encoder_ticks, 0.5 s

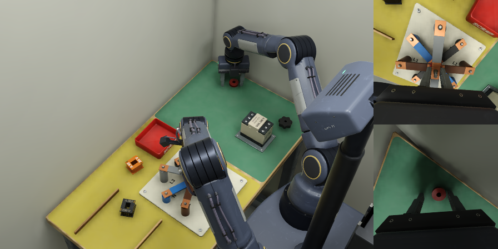R joints 22 48 -3 63 -18 62 33, 559 -449 15, 0 0 -100, -76 -65 0, 61. L joints -37 37 -3 104 -19 52 71, 391 -1 89, 0 0 -100, 40 -92 0, 22. Torso joints 508. Base. Camera -159 708 1458, 39 -48 -78, -78 -63 -1
2301,2599,2009,2759,1844,2752,2422,61,1631,2465,2014,3235,1833,2639,2856,22,508,0,0,2048

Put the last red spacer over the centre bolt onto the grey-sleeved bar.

2302,2601,2009,2757,1845,2753,2421,24,1632,2467,2014,3235,1833,2637,2856,0,508,0,0,2048
